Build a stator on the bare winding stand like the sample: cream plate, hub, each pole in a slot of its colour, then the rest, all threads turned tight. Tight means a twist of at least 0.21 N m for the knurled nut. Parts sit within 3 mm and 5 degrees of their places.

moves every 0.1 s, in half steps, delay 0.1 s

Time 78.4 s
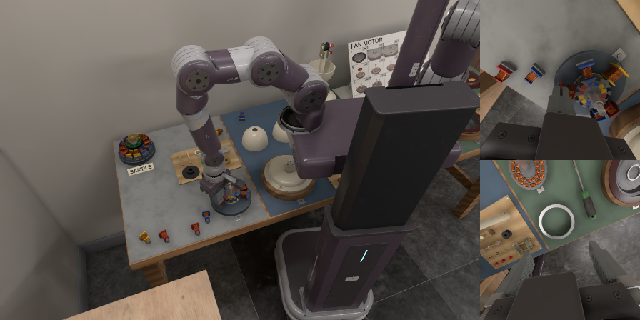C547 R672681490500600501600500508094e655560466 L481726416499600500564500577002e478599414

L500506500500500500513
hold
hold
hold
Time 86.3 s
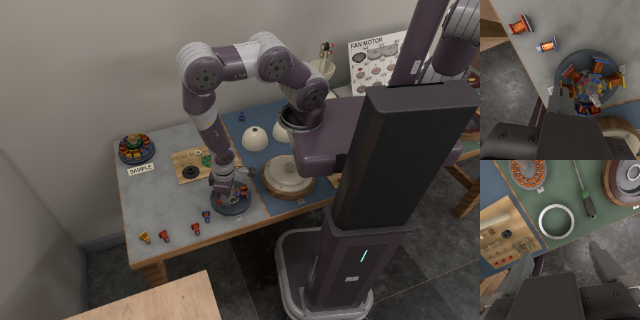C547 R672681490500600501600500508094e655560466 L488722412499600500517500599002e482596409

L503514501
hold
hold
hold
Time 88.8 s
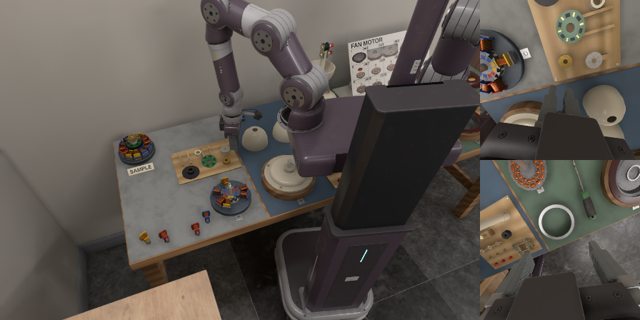C547 R672681490500600501600500508094e655560466 L494715473499600499510501600015e492588472

L513500643502496499500
L513500643502494499500
L513498643
L514496646503496501500
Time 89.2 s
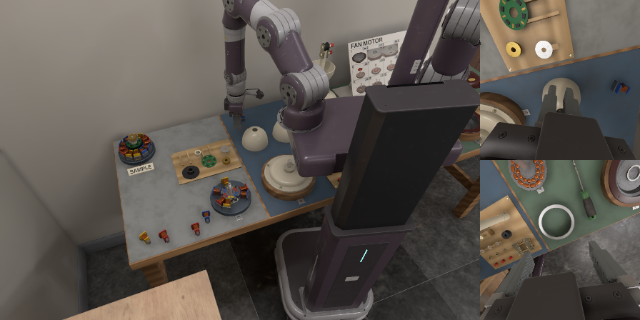C547 R672681490500600501600500508094e655560466 L497715503499600500506500600015e504589489

L519504641502494499500
L516526625
L513548601502498499500
L506558561504498499500
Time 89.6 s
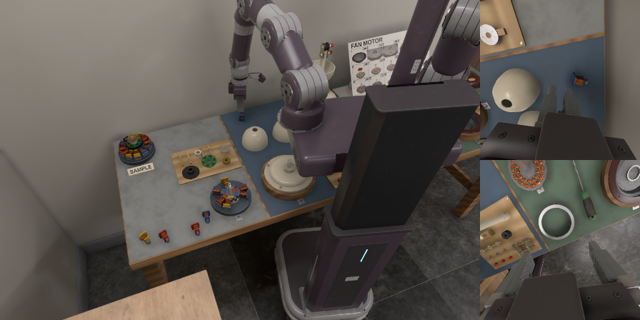C547 R672681490500600500600500508094e655560466 L501718531499600499503501600015e514597501

L504552526
L502530506
hold
hold
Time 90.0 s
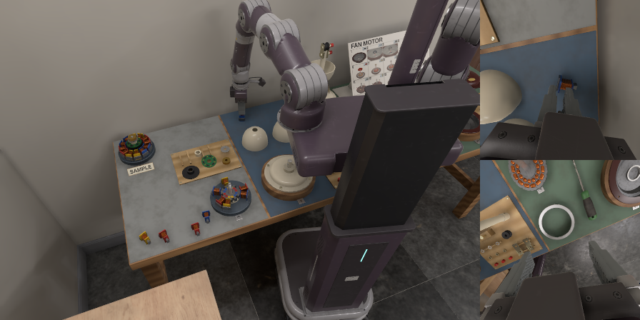C547 R672681490500600501600500508094e655560466 L501727536500600500502500600015e514608505

hold
L500514500500504500500
L498526501500506500500
L499528498500506500500
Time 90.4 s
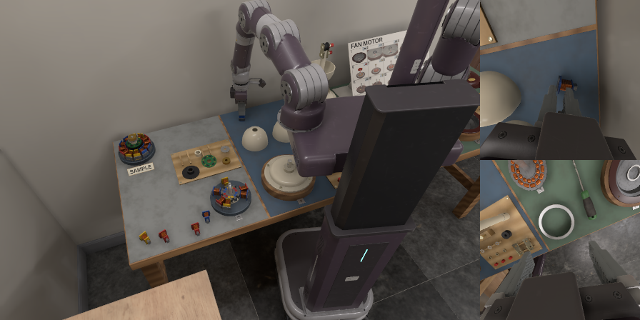C547 R672681490500600500600500508094e655560466 L501729536500600501504499600015e514609506

L499522498
L499514498
L499506498501500502485
L501504497
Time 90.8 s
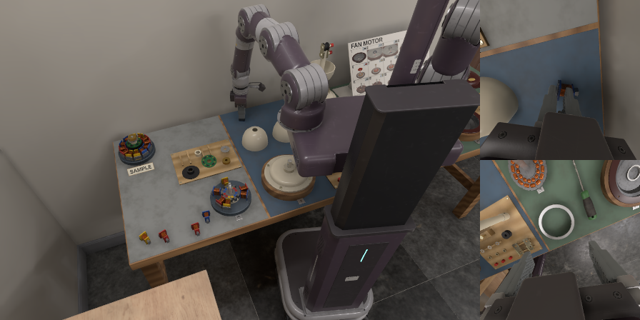C547 R672681490500600501600500508094e655560466 L501733537500600501506499600014e514614506

L501504497500500500500
hold
L501500497
L501482496
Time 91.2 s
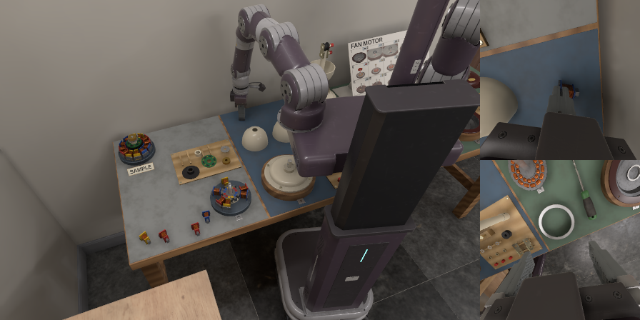C547 R672681490500600500600500508094e655560466 L501733537499600501506499600002e514614506

L501454496
L501420497
L501400491500498500500
L503404461500492500500
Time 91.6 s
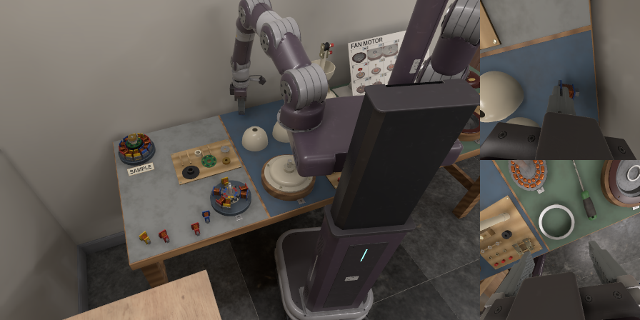C547 R672681491500600500600500508094e655560466 L501722536499600502506499600002e515606505

L502422426497484499500
L500454393497476499500
L502482372497472499500
L503496363497470499500
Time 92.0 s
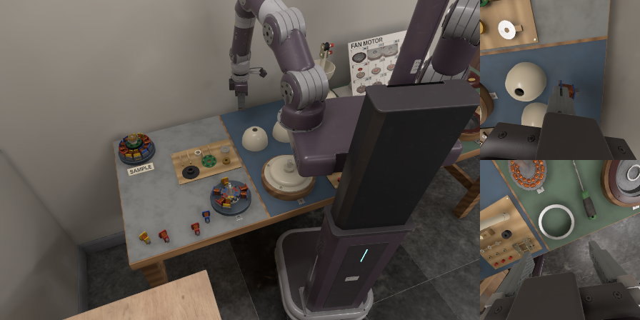C547 R672681490500600500600500508094e655560466 L501708520499600502493498600002e515588496

L503498361498468501500
L503498361498468501500
L505498360499468498500
L503498363497468499500
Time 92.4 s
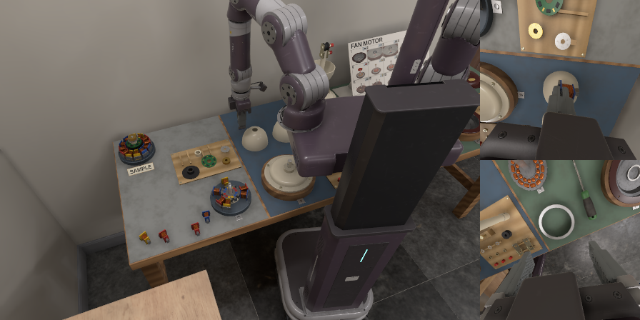C547 R672681490500600500600500508094e655560466 L502708491499600501471499596002e508582485

L501498363498468501500
L503498361498470501500
L503498363498470501500
L504498365498468501500
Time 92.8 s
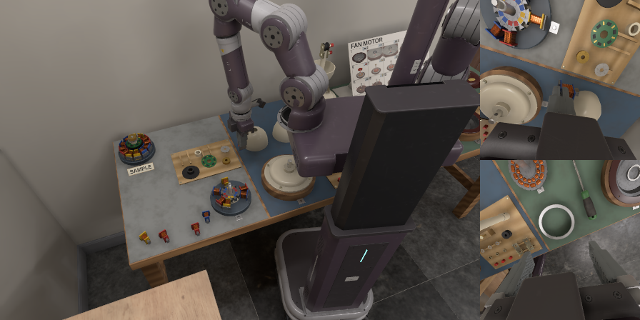C547 R672681490500600500600500508094e655560466 L502708463500600502451499587002e498582468

L504500365498468501500
L504500365496468501500
L505504367496470501500
L504520386496474501500
